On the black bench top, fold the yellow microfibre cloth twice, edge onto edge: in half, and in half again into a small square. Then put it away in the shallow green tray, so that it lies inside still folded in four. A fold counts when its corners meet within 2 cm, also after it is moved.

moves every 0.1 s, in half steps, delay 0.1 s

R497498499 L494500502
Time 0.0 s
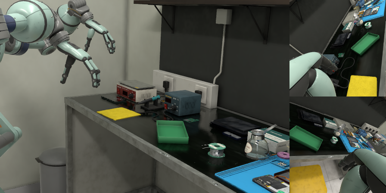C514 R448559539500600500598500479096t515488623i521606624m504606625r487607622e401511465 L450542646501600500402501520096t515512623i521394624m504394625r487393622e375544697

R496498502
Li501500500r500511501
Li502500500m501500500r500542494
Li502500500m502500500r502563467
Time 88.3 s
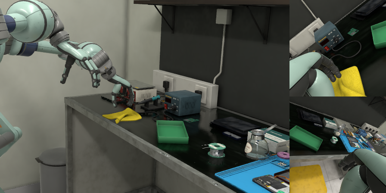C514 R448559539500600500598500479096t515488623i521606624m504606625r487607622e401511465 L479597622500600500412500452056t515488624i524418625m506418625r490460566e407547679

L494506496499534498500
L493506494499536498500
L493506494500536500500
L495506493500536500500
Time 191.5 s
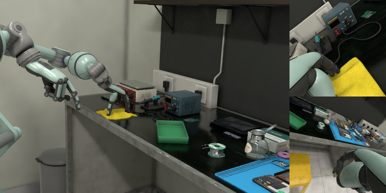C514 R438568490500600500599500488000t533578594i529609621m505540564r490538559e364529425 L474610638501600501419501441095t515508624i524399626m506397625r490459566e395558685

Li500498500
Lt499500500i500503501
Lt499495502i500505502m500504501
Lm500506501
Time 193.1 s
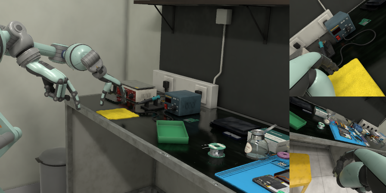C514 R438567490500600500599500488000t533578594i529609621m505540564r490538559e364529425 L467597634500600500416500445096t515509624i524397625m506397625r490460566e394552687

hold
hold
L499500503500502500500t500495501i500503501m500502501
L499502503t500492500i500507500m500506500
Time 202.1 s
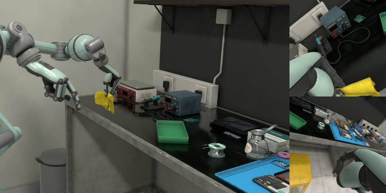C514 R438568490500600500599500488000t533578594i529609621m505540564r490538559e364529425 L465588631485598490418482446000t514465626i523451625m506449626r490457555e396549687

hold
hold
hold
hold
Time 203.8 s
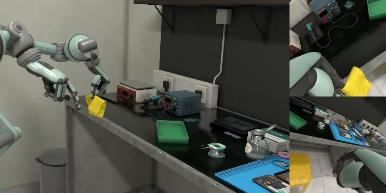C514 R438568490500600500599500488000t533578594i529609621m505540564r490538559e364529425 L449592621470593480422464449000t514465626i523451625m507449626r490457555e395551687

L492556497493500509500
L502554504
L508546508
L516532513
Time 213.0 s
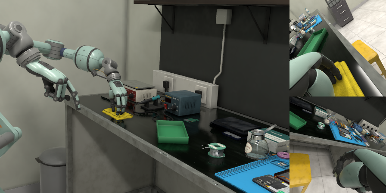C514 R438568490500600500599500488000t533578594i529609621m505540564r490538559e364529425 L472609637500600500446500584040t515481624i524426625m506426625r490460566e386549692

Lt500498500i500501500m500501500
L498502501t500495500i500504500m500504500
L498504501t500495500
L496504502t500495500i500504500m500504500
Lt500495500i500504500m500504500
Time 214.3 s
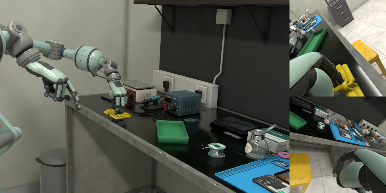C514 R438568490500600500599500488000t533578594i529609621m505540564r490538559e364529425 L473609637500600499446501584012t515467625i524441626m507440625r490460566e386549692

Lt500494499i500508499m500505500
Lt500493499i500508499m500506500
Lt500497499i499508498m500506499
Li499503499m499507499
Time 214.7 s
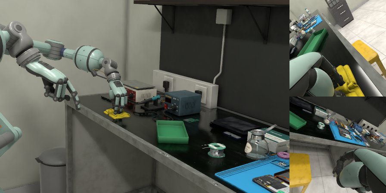C514 R438568490500600500599500488000t533578594i529609621m505540564r490538559e364529425 L473609637500600499446501584007t515467626i525447627m507444626r490460566e386549692

Lm499507499
Lm499507499
Lt501492498i499505499m500503498
Lt501486496i498508497m500505496r500500498
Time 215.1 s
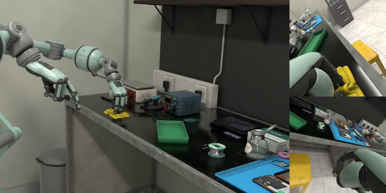C514 R438568490500600500599500488000t533578594i529609621m505540564r490538559e364529425 L473609637500600500446501584006t515468625i524447626m506447627r490460566e386549692

L497500503t502480494i497510496m499508495r500500497
L497490503r500500497
L496476502m499508496r500500497
L498464501r500500497
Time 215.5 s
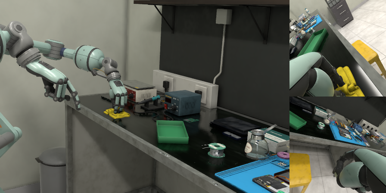C514 R438568490500600500599500488000t533578594i529609621m505540564r490538559e364529425 L473607637500600500446500584004t514466625i524448626m506447626r490460563e386549692

L498454501r500500497
L498448501r500500497
L496446502r500499497
L496448502500498500500r500499497
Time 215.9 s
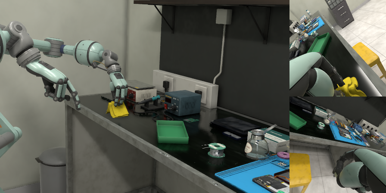C514 R438568490500600500599500488000t533578594i529609621m505540564r490538559e364529425 L473597637500600500446500584004t515466625i524448626m506447626r490460559e386546693

L494452500503492501500
L490464498503484503500r500499498
L489474494503476503500
L485486491503468503500r500498499
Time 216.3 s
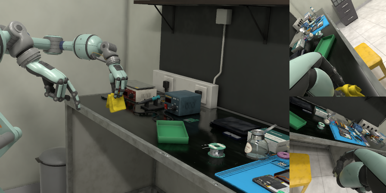C514 R438568490500600500599500488000t533578594i529609621m505540564r490538559e364529425 L471589636498600502438498578004t514466625i524448626m506447626r490458556e385543694

L485490491504464505500
L485490491504464505500
L483490490504462505500
L483492490504462505500
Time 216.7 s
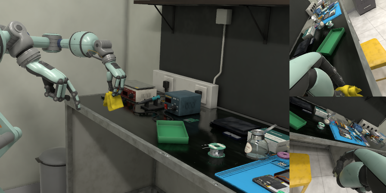C514 R438568490500600500599500488000t533578594i529609621m505540564r490538559e364529425 L469587634494600503420493559004t513466625i524448626m506447626r490457556e383541695

L481494491505462507500e525514487
L480496489503462507500
L480498489501462508500
L478500488501464508500
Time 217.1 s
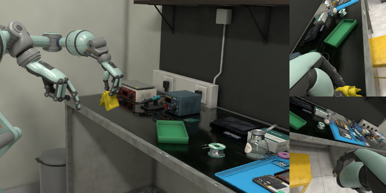C514 R438568490500600500599500488000t533578594i529609621m505540564r490538559e364529425 L465587632488599503407487535004t512466625i524448626m506446626r490457556e384541694

L478500488501464508500
L478500488499464509500
L478502488499462509500
L476500488499462509500
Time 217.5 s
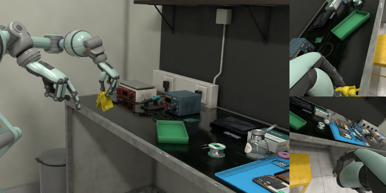C514 R438568490500600500599500488000t533578594i529609621m505540564r490538559e364529425 L460587629481598499402481510004t511466625i523449626m506446626r490457556e387543693

L476502488499462509500
L478500488499464509500
L476500488500464511500
L476500488499464509500
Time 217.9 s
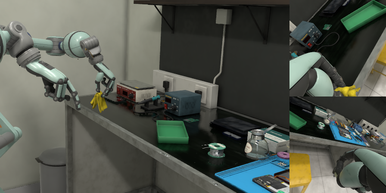C514 R438568490500600500599500488000t533578594i529609621m505540564r490538559e364529425 L456587626475597492405474483004t511466625i523449626m506446626r490457556e390545691

L478502488501462508500
L478502488501464508500
L478500488499466509500
L479500491499468509500
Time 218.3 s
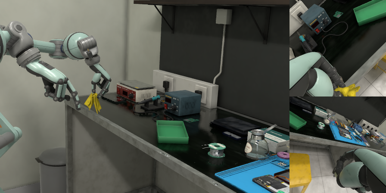C514 R438568490500600500599500488000t533578594i529609621m505540564r490538559e364529425 L451588623472595485414469459003t510466625i523450625m506446626r490457556e394548688

L484500494500476506500
L488500496500484504500
hold
hold
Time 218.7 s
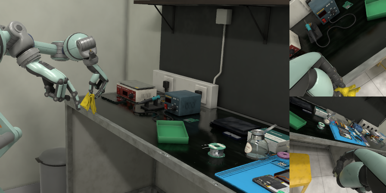C514 R438568490500600500599500488000t533578594i529609621m505540564r490538559e364529425 L449588621471594481421466449003t510466625i523450625m506446626r490457556e396550687

L497498499500500500500
hold
hold
hold
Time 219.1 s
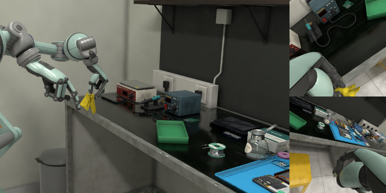C514 R438568490500600500599500488000t533578594i529609621m505540564r490538559e364529425 L449588621471594482421466449003t510466625i523450625m506446626r490457556e396550686

hold
L496506502499498503500
L494516500496498506500
L492528497494500507500
L490540498495500509500
L493548499494500507500
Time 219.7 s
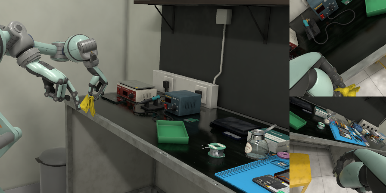C514 R438568490500600500599500488000t533578594i529609621m505540564r490538559e364529425 L448592621467592479423461449003t510466625i523450625m506446626r490457556e395551687

L496550502495500504500
L502546506
L508538510
L517526515
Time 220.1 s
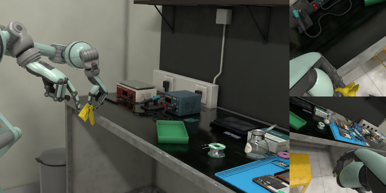C514 R438568490500600500599500488000t533578594i529609621m505540564r490538559e364529425 L448603621465591477424458451003t510466625i523450625m506446626r490457556e394554687

L525516518
L528508521
L531502522
L531498524
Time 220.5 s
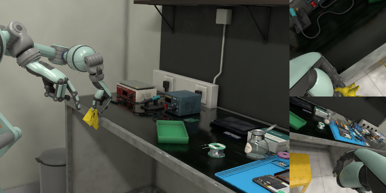C514 R438568490500600500599500488000t533578594i529609621m505540564r490538559e364529425 L454606625465591477424458450003t510466625i523450625m506446626r490457556e394555686

L531498522e523506482
L531498524
L531498522
L531500522
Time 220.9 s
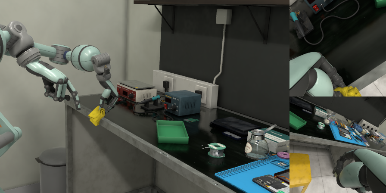C514 R438567490500600500599500488000t533578594i529609621m505540564r490538559e364529425 L461606629465591477424458450003t510466625i523450625m506446626r490457556e396554686

L531498522
L531498524
L531498524
L531498522
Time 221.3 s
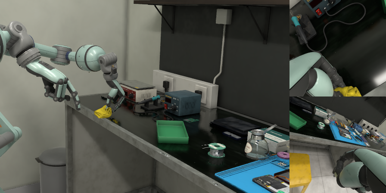C514 R438568490500600500599500488000t533578594i529609621m505540564r490538559e364529425 L468606634465591477424458451003t510466625i523450625m506446626r490457556e398555684

L531498522
L528500521
L525500520
L520498516
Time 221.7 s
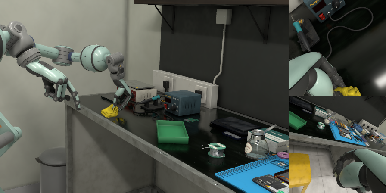C514 R438568490500600500599500488000t533578594i529609621m505540564r490538559e364529425 L475606638465591477424458451003t510466625i523450625m506446626r490457556e400555682

L513498510
hold
hold
hold
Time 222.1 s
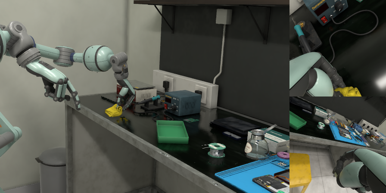C514 R438568490500600500599500488000t533578594i529609621m505540564r490538559e364529425 L478606640465591477424458451003t510466625i523450625m506446626r490457556e401555681

hold
Lm499508496
Lt506489496i500501499m500502497r500501502
Lt505501499i501489501m500492499r500503506
Lt505510500i500487500m500485500r500502506
Lt504512500i500483499m500486500r500501506
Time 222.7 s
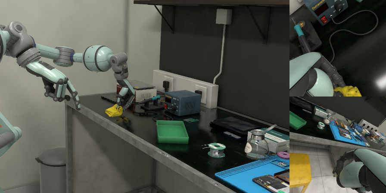C514 R438568490500600500599500488000t533578594i529609621m505540564r490538559e364529425 L478606640465591477424458450010t513467624i524443626m507441625r490459560e401555681

Lt502510500i499486499r500500505
Lt500504500i500493500m500497500
hold
L498496501t500499500
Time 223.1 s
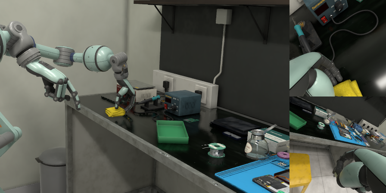C514 R438568490500600500599500488000t533578594i529609621m505540564r490538559e364529425 L478606640465591477424458450034t515478624i523429625m507429625r490459565e401555681

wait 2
L496498502
hold
L499496503
L502492504
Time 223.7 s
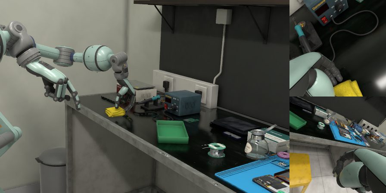C514 R438568490500600500599500488000t533578594i529609621m505540564r490538559e364529425 L478606640465591477424458450032t515477624i524429625m507429625r490459566e401555681

L503486503502500499500
L502480504503500497500
L496474500504500494500
L490470496505500491500
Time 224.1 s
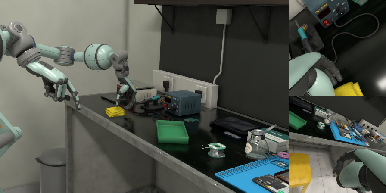C514 R438568490500600500599500488000t533578594i529609621m505540564r490538559e364529425 L479602641467592478423460450032t515477624i524429625m507429625r490459566e401554682

L487474495505500491500
L488482496503500492500
L493490499
hold
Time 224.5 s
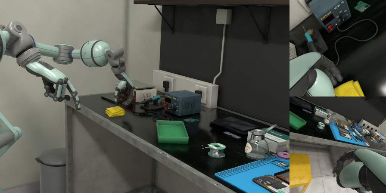C514 R438568490500600500599500488000t533578594i529609621m505540564r490538559e364529425 L477598640471594481421466449032t515477624i524429625m507429625r490459566e400553683

hold
hold
L493498499503500497500t500498500i500503500m500503500
L488500496505502491500t501490498i499505499m500505499
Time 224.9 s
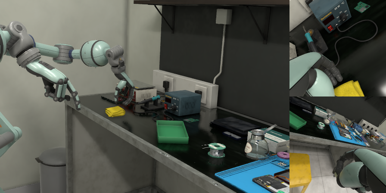C514 R438568490500600500599500488000t533578594i529609621m505540564r490538559e364529425 L477598640472594482421466448031t515476624i524430625m507430625r490459566e400553683

L482502492509504485500t500500501i500501500m500501500
L476502488513506479500t500497500i500502500m500502500
L473504487515508474500t501485496i499508499m499508498r500500498
L470508486516508472500t500501500i500500501m500500501r500500501
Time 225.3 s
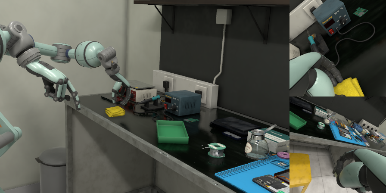C514 R438568490500600500599500488000t533578594i529609621m505540564r490538559e364529425 L473599638485598491415482450019t516469623i523435625m506435624r490459565e395552686

L473512487515508472500i501497501m500497501
L478514489512508476500t499510502
L484514492509506481500
L489510494506504489500
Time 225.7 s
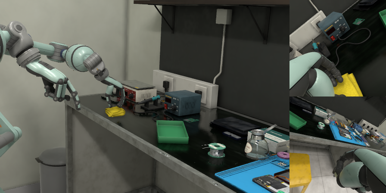C514 R438568490500600500599500488000t533578594i529609621m505540564r490538559e364529425 L470602636502600501411502454027t515474624i524432626m506432626r490459566e391552689

L493504499502502495500
hold
hold
hold
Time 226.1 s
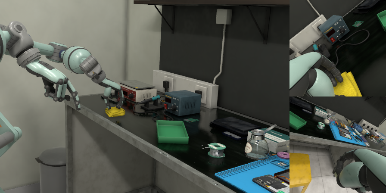C514 R438568490500600500599500488000t533578594i529609621m505540564r490538559e364529425 L469603635504600502411505454027t515474624i524432626m506432626r490459566e391552689

hold
hold
L499498503
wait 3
L498502501
L498506501
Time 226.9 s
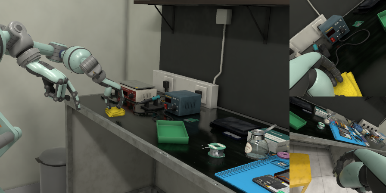C514 R438568490500600500599500488000t533578594i529609621m505540564r490538559e364529425 L470603636504600502411505454027t515474624i524432626m506432626r490459566e391552689

L496514502
L496518502
L496520502
L498518501
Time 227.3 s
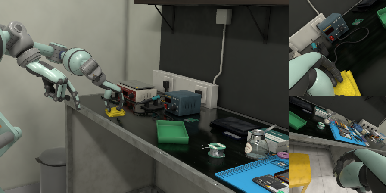C514 R438568490500600500599500488000t533578594i529609621m505540564r490538559e364529425 L470606636504600502411505454027t515474624i524432626m506432625r490459566e391553689

L498516501
L498512501
hold
hold
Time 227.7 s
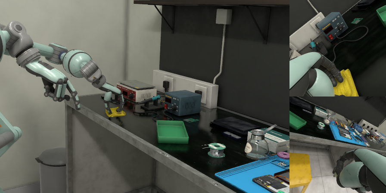C514 R438567490500600500599500488000t533578594i529609621m505540564r490538559e364529425 L470608636505600502411505454026t515474624i524433626m506433625r490459566e391554689

Li499499499
Lt500501501
hold
Lm500498501
Li500499501
Lt500502500
hold
Li501499500
Li501499501
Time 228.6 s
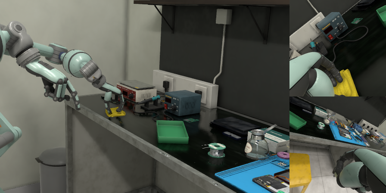C514 R438567490500600500599500488000t533578594i529609621m505540564r490538559e364529425 L470608636505600502411505454026t515474624i524432625m506433625r490459566e391554689

Lt501503501
hold
hold
Lt501503500m501497501
hold
Li500499500
hold
hold
Li500498500
Lm500497501
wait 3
Lt500499500i500503500m500503500
Lt500496500i500505500m500505500
hold
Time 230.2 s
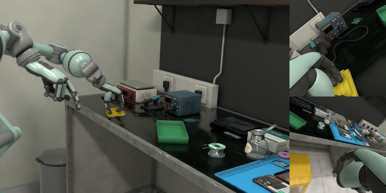C514 R438567490500600500599500488000t533578594i529609621m505540564r490538559e364529425 L470608636505600502411505454024t515473624i524434625m507434625r490459566e391554689

Li500505500m500505500
Lt500496500i500505500m500505500
Li500505500m500505500
Lt500496500i500506500m500505500
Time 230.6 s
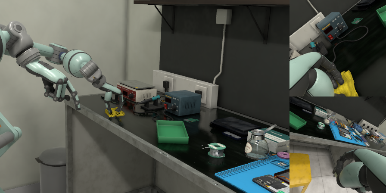C514 R438567490500600500599500488000t533578594i529609621m505540564r490538559e364529425 L470608636505600502411506454016t515470624i524439626m507440625r490459566e391554689

Lt500495500m500505500
Lt500494500
Lt500493500
Lt501494499i499504499r500500499
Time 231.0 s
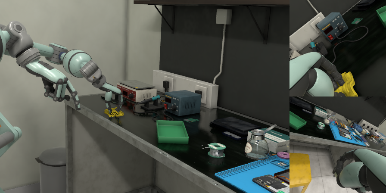C514 R438567490500600500599500488000t533578594i529609621m505540564r490538559e364529425 L470608636505600502411506454011t514468625i524442626m507442626r490459566e391554689

Lt501489497i499508498m499506498r500500498
Lt502483495i498510497m499509497r500500497
Lt502484495r500500497
Lt502485495r500500497
Lt502488496i499507498m500506497r500500497
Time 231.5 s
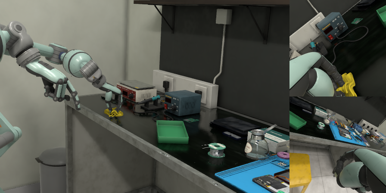C514 R438568490500600500599500488000t533578594i529609621m505540564r490538559e364529425 L470608636505600502411505454007t514466625i524445626m506444626r490459563e391554689

Lt501490497i499506498m500505498r500500497
Lt501491497i499505498r500500497
L494506500t501492498m499504499r500499497
L494502500i499504499
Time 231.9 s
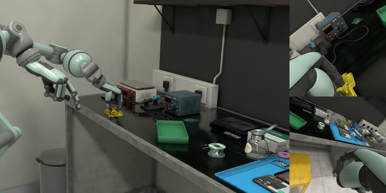C514 R438567490500600500599500488000t533578594i529609621m505540564r490538559e364529425 L470608636505600502411506454007t514467625i524446626m507444626r490459559e391554689

L496492500t501490497i499505498m499505498
L496482502t501489497i499506498r500499499
L496474502t501490498
L498468501i499504499m500504498
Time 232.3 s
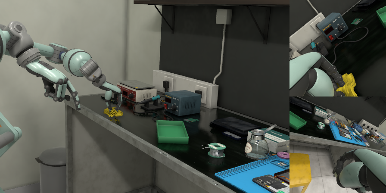C514 R438568490500600500599500488000t533578594i529609621m505540564r490538559e364529425 L470606636504600502411505454006t514467625i524446625m506445626r490458557e391553689

L498470501t501492498r500500501
L496480502t501493498
L498488501t501494499m500503499r500501502
L498494501t501495499i499503499r500501503
